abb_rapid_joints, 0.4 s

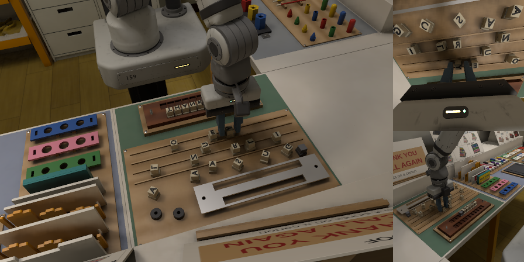R joints -19 26 118 0 36 21, 492 149 829, 0 0 -100, -3 -100 0, 26. Torso joints 415. Camera 922 -12 1349, -64 13 -75, 27 96 -6
MoveAbsJ [-19.1,25.9,117.9,-0.1,36.3,21.0], vmax, fine, tool0;
g_MoveTo 25.7;
Set_torso [415.1];

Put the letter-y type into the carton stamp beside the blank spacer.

MoveAbsJ [-19.1,26.0,117.9,-0.1,36.2,21.0], vmax, fine, tool0;
g_MoveTo 0.0;
